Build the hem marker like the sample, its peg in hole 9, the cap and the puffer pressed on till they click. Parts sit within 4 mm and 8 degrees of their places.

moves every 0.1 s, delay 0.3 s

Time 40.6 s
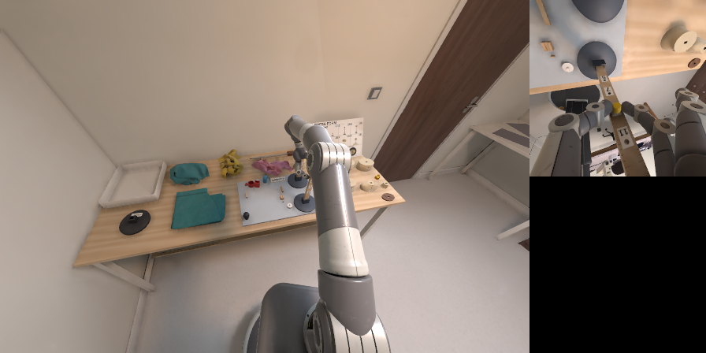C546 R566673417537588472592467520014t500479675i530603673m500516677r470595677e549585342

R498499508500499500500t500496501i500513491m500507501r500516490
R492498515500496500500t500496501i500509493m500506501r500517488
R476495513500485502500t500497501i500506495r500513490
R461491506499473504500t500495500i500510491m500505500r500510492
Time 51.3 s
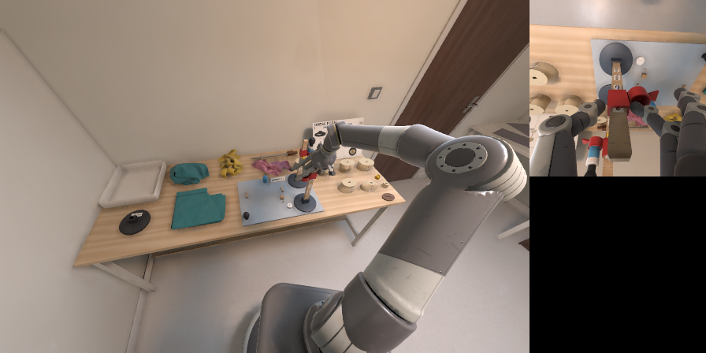C546 R568661410491596525402496479044t500466675i530608669m500533678r470613667e597557304

R472508483502520500500i500508493
R465514489502524499500t500499500r500505496
R463516492501525499500r500504496
R464516493501525499500i500501499e462493514
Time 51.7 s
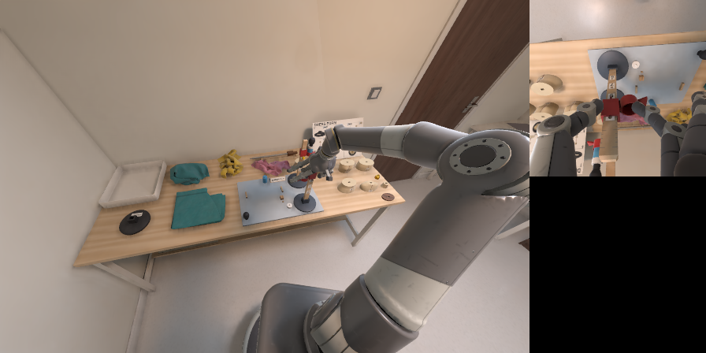C546 R563661402495596527400496494048t500463676i530621660m500535678r470620662e593550299

R464516493502525499500r500503497e463496516
R463516493502525498500i500501500r500505496e462500518
R462517493502525498500r500503497
R462519494502526498500r500503497
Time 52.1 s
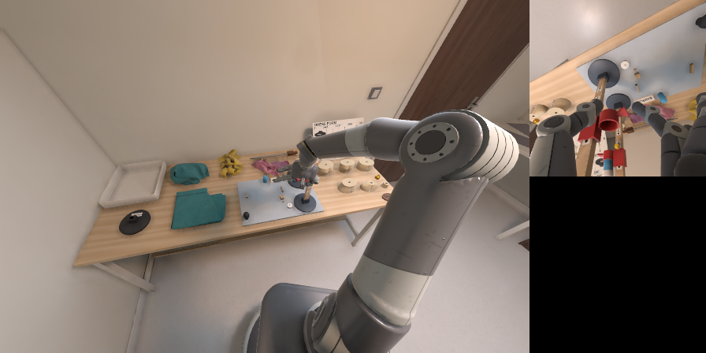C546 R548668398507595529405497531049t500463676i530624657m500535678r470621660e576544303

R459521493502529498500r500501499e465516528
R455524493502531498500
R452528492501533497500
R449530492501535497500
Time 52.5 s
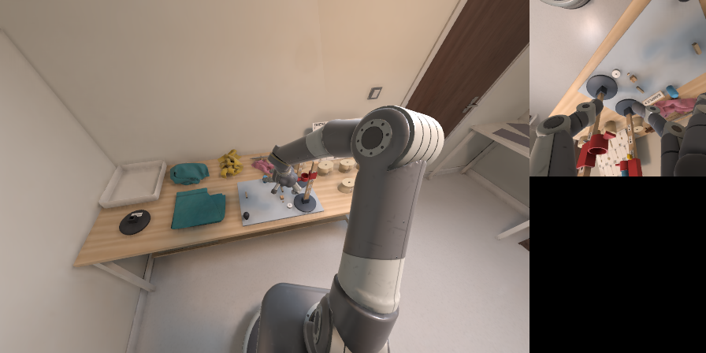C546 R531676395521594526425498566049t500463676i530625657m500535678r470624657e560546311

R447532492501536497500
R448534492500535496500
R449534492500534497500e456552525
R451534492500534497500
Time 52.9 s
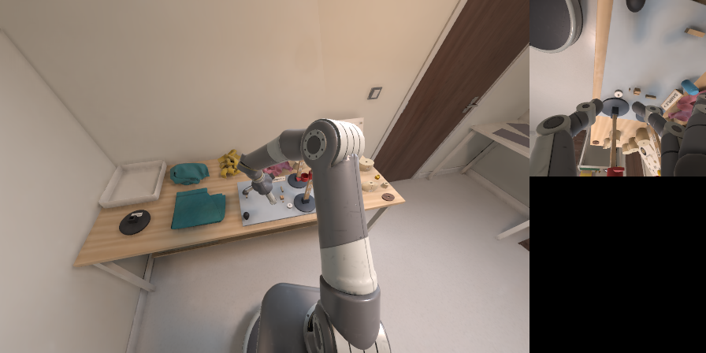C546 R510689390536593513469499595049t500463676i530625657m500535678r470625657e541559325

R458530493499530498500
R465524495499524499500
R475517497500517499500
R484511497500511500500
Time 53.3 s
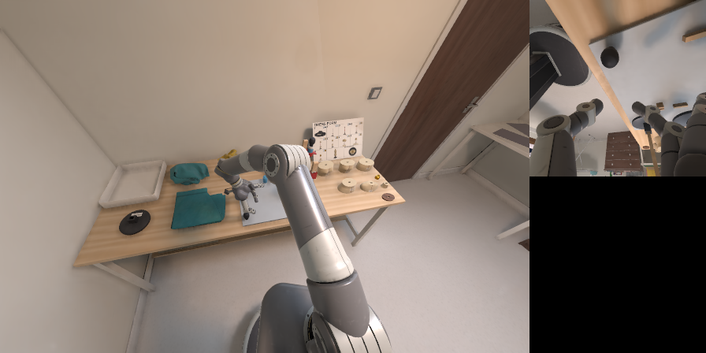C546 R488704386542590490522500598049t500463676i530625657m500535678r470625657e520582336

R492505499500506500500
R498501500
hold
hold
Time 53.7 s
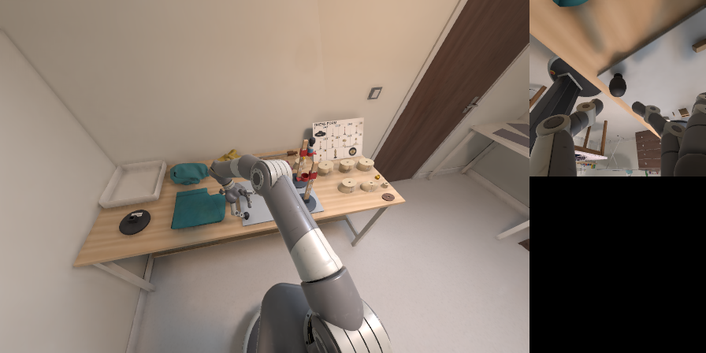C546 R478710384540589480545500589049t500463676i530625657m500535678r470625657e510597338

hold
R500507501501500501500
R500514501
R500519500500499501500
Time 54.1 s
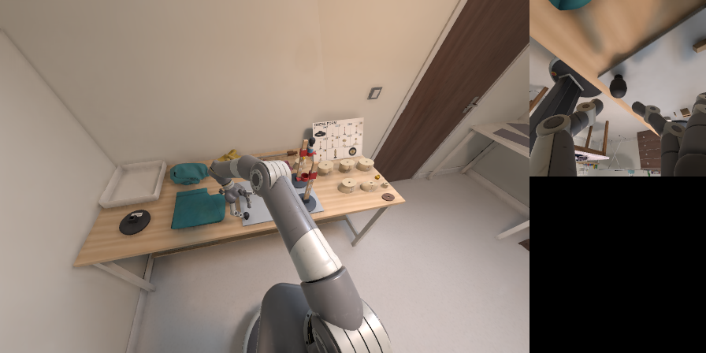C546 R477710384540589480545500589049t500463676i530625657m500535678r470625657e509598338

R500520501t500504500m500496500
R500517500t500505500m500495500
R500513500t500501500m500499500
Rt500509498i500498502m500487496r500497502
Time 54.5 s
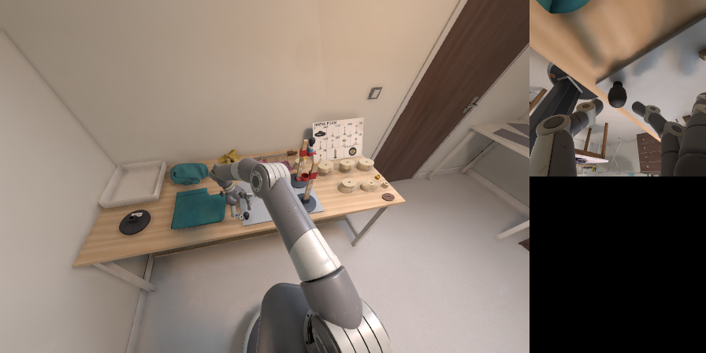C546 R477717384539590480545500589049t500463676i530625657m500535678r470625657e509601339

R500502500t500502500i500499500m500499500r500499500
Rt500510498i500498502m500486497r500497502
Rt500519494i500496503m500473490r500496504
Rt500531487i500495504m500455477r500495504
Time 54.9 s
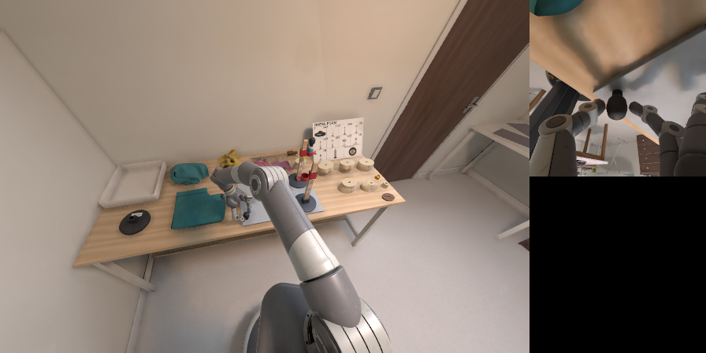C546 R477722385539590480545500590034t500469675i530623658m500526676r470622658e508605340

Rt500533485i500492506m500454474r500492506
Rt500534485i500492506m500452473r500492506
Ri500492506r500492505
Ri500492505r500492505
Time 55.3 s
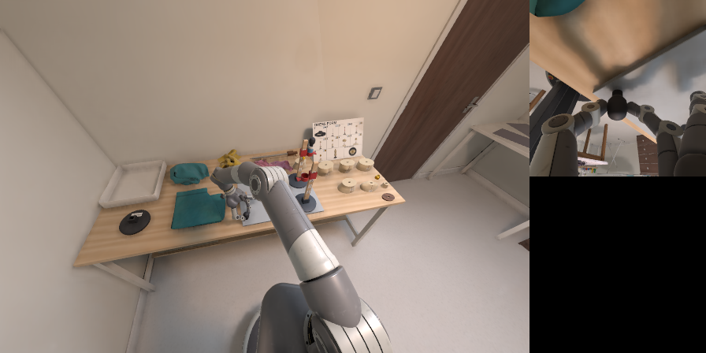C546 R477722385539590480545500590029t500472674i530618663m500524676r470618662e508605340

Ri500492505r500492505
R501498500i500493504r500492505
R501492500i500493504r500492504
R502485500r500492504
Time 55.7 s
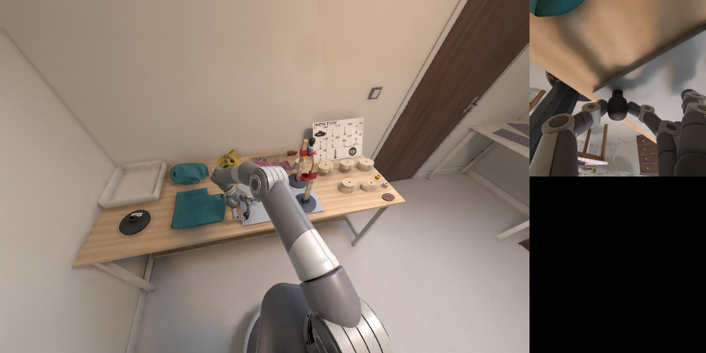C546 R477722385539590480545500590028t500473674i530608670m500524676r470609668e508605340

R513483504500499500500i500496502r500493504e514484501
R527484509500498500500
R543490514500496500500i500497501r500496502
R552496517500495500500
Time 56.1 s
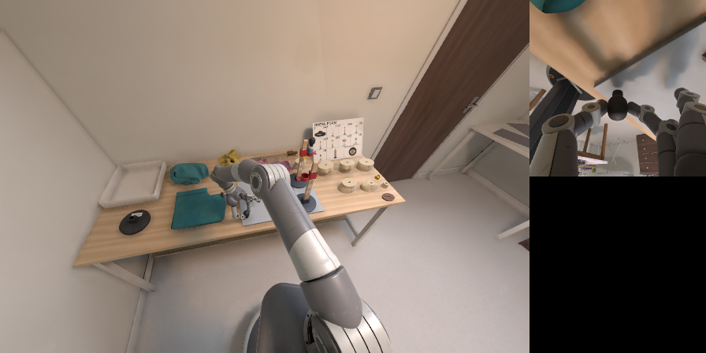C546 R478717385539590481544500590028t500473674i530601674m500524676r470599674e509602339

R557499518500495500500i500497501
R557500519500495500500
R557499519500495500500e532493505
R557499518500494499500e532494504
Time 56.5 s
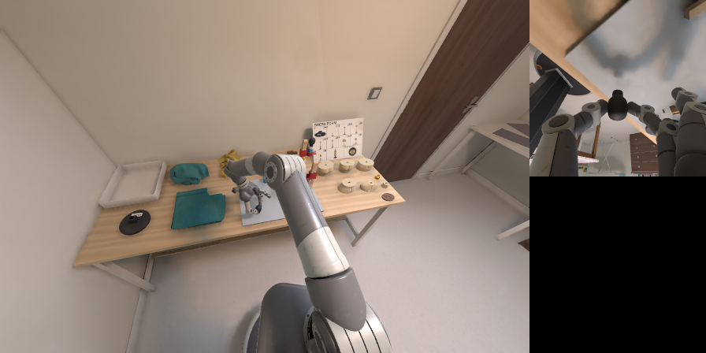C546 R501714393540590484538500593028t500473674i530597675m500524676r470594676e523593342

R557498518500492499500
R555497517500489500500
R546498513500487500500
R534498509501487500500
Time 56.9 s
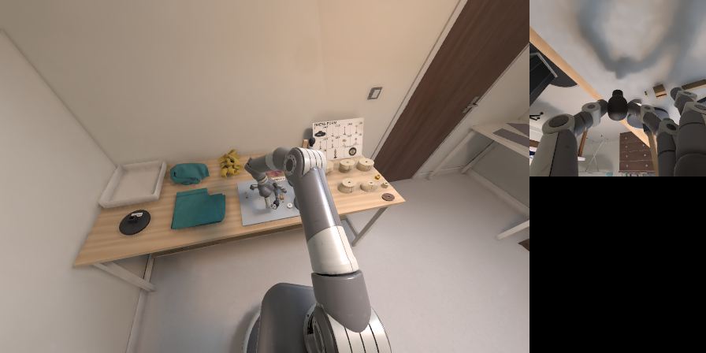C546 R523714400541590487530500595028t500473674i530596676m500524676r470594676e534591343

R517498504501492500500
hold
R500500500500500499500
hold
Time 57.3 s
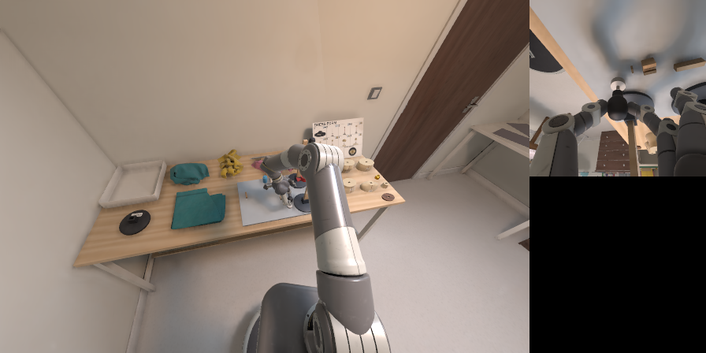C546 R542713406543590495512500599028t500473674i530596676m500524676r470594676e545585343

hold
R499502500
R499504500501499499500
R500507499
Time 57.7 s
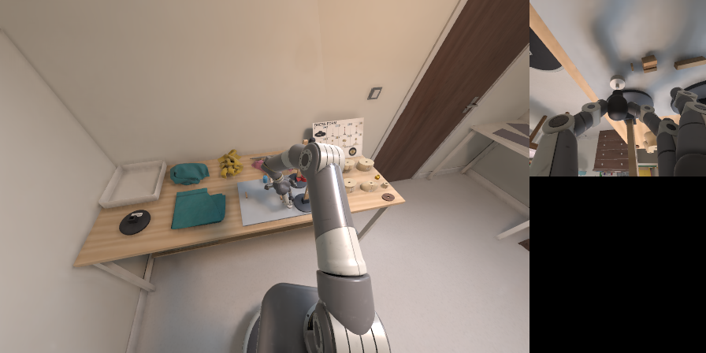C546 R542713406543590495512500599028t500473674i530596676m500524676r470594676e545585343

R500508499501500499500
R500509499
R500510500
R500510500
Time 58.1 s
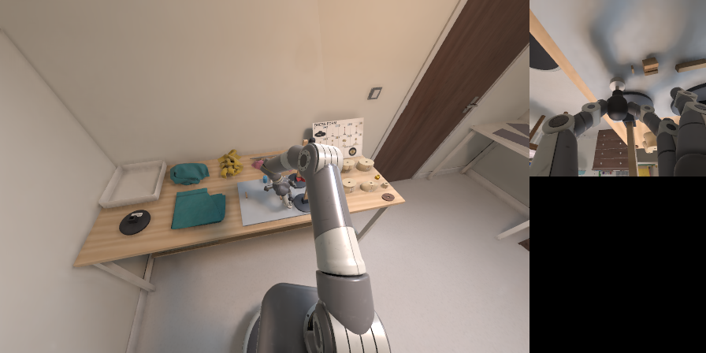C546 R542716406545589497511498599028t500473674i530596676m500524676r470594676e544587343

R500510500
R500511499
R500515500
R500518500
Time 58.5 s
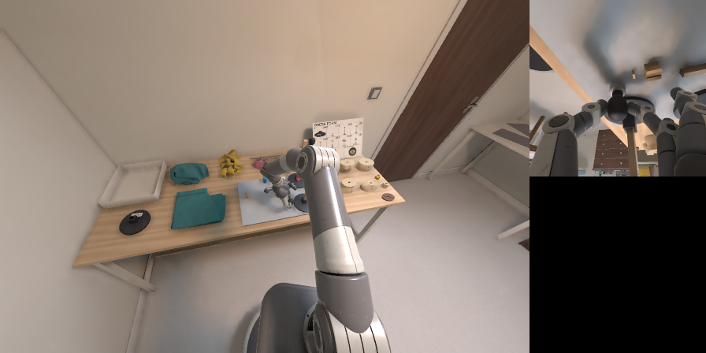C546 R542719406545589497511498599028t500473674i530596676m500524676r470594676e543589345

R500519499e502512504
R500519500e503512504
hold
hold
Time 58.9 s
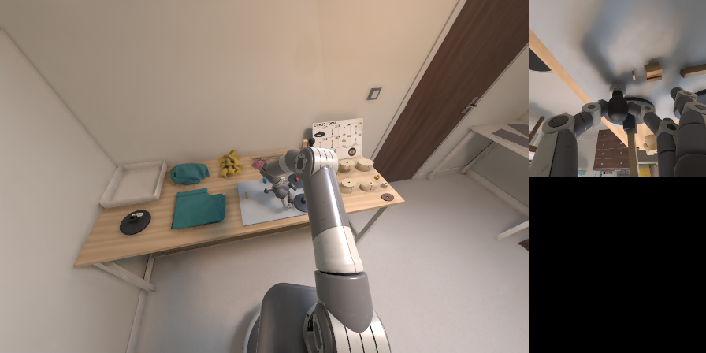C546 R542720407545589497511497599028t500473674i530596676m500525676r470594676e542590346

R500514499
R500507500500500500500
R499496501500499500500
R497483504500496500500
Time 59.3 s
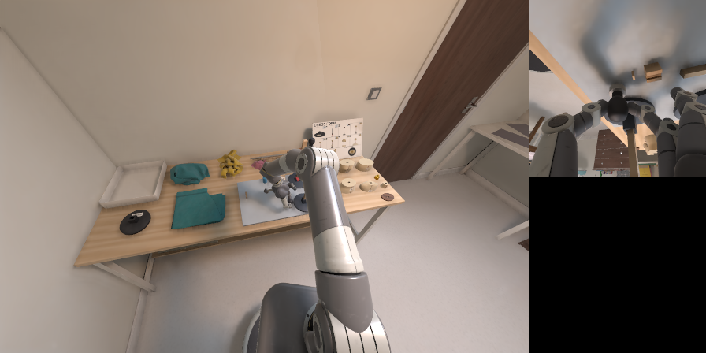C546 R542720407545589497511497599028t500473674i530596676m500524676r470594676e543591346

R490474514500489500500
R481472524500482500500
R473476534500474500500
R468479542500467500500
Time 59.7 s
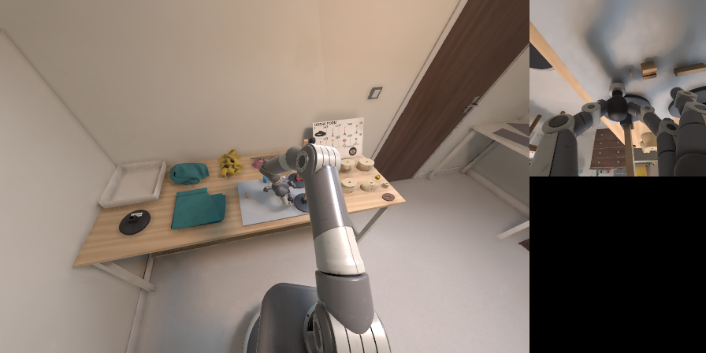C546 R541714408545589500506497600028t500473674i530596676m500524676r470594676e543587343

R467482544501465500500e496503501
R466484545501464500500
R466489546501462500500
R466494546501461501500
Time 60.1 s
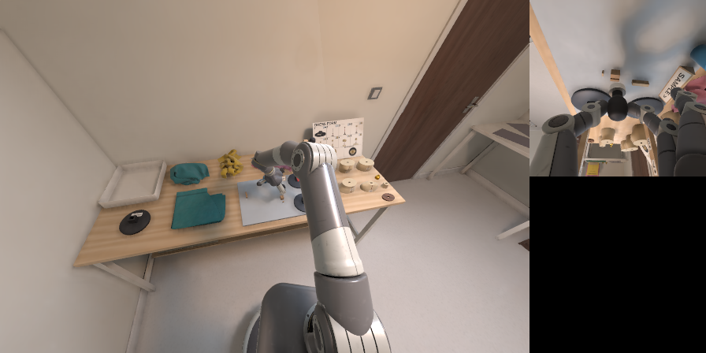C546 R528704424541589518464498593028t500473674i530596676m500524676r470594676e539584342

R469500543501463501500
R473504540501466500500
R481505529501475500500
R488503518501485501500
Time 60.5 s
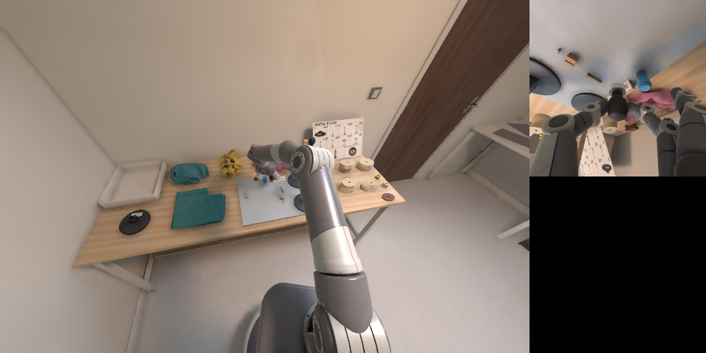C546 R512700444525589538419498559028t500473674i530596676m500524676r470594676e539589344

R495500508501492501500
R499500502
hold
hold
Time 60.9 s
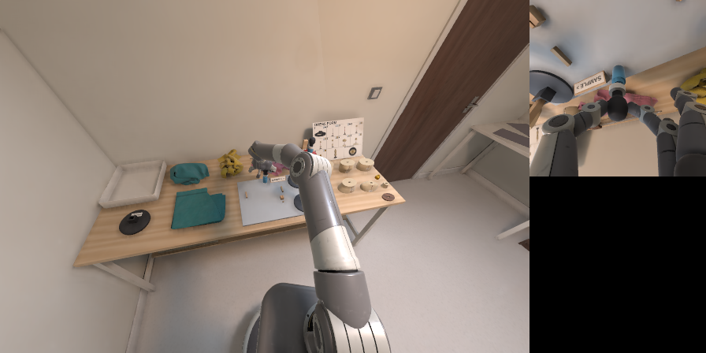C546 R504701455511589544404498529028t500473674i530596676m500524676r470594676e540598347

hold
R500502500501501501500
R500505500
R500507500
R500508501
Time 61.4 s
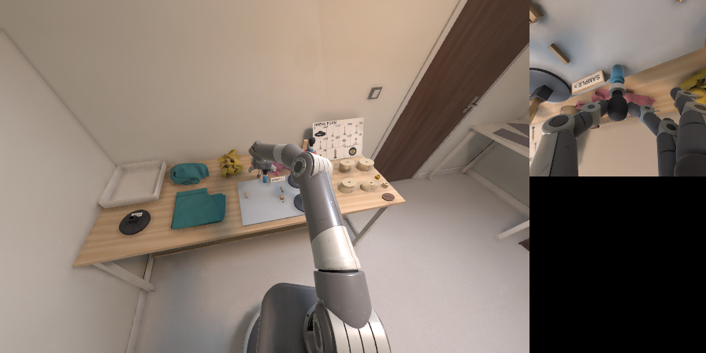C546 R504701456510589544404497528028t500473674i530596676m500524676r470594676e541598347

R500508501500501501500
R500509500
R500510499
R499510499
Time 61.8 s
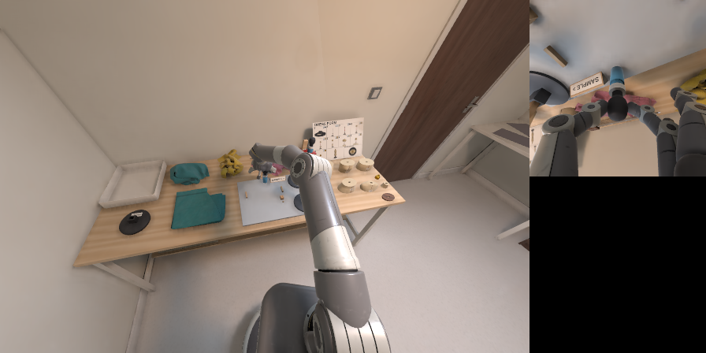C546 R504704456510589545404496529028t500473674i530596676m500524676r470594676e541600347

R499513499
R500516500
R500518499
R500520499e501512503
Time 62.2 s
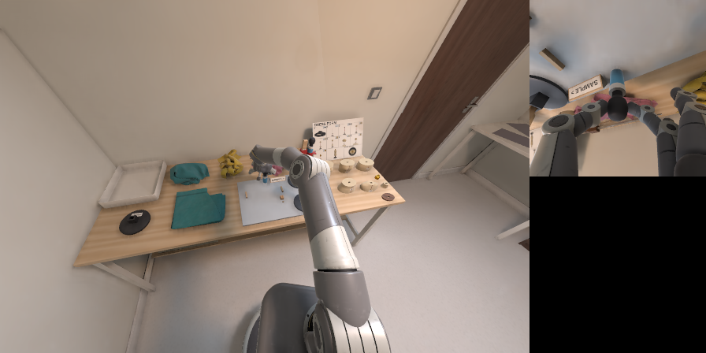C546 R504707456510589545405495530028t500473674i530596676m500524676r470594676e540602348

R500521499499500500500e503513503
Re499510502
hold
hold
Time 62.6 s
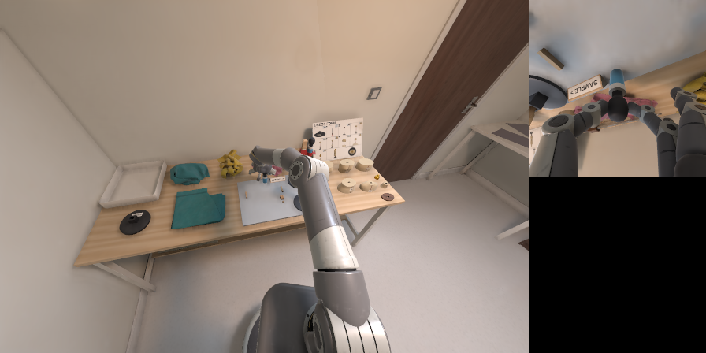C546 R504708457510588546405495529028t500473673i530596676m500525676r470594676e540603349

hold
R500515499499500500500
R500509499500500501500
R501497499500501501500
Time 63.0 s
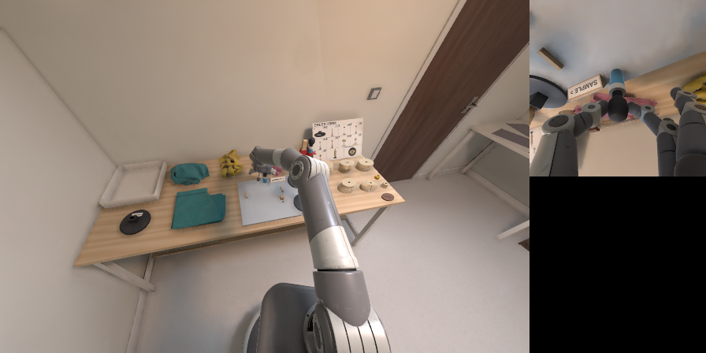C546 R504707457510588547405495529028t500474673i530596676m500525676r470594676e540602349

R503482498
R508465495500502500500e510473493
R515454489500504500500e513463489
R522451484500506500500e516458485
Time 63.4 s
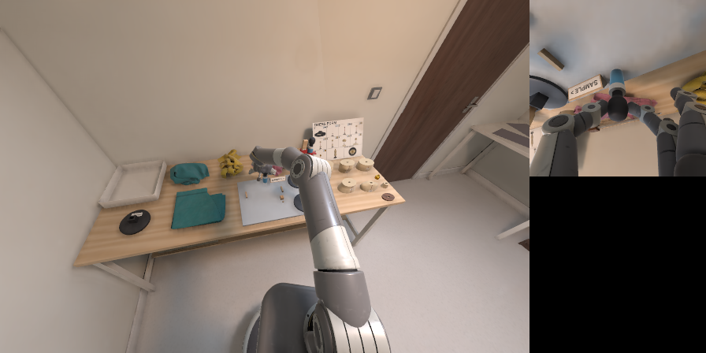C546 R504707456509588546405494530028t500473674i530596676m500525676r470594676e541600347

R525451481500508500500e517456481
R527450478499509500500e516457478
R528449477499508500500
R528448478499508500500
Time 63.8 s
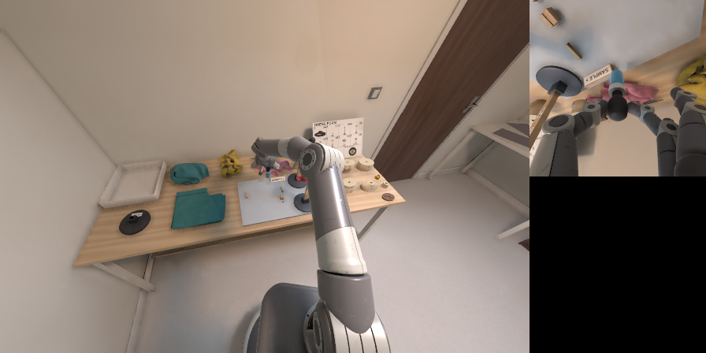C546 R510689451512588546407494535028t500473674i530596676m500524676r470594676e546585342

R528449479499509500500
R528449479499509500500
R528450478499509500500
R529454476499510500500e509473472
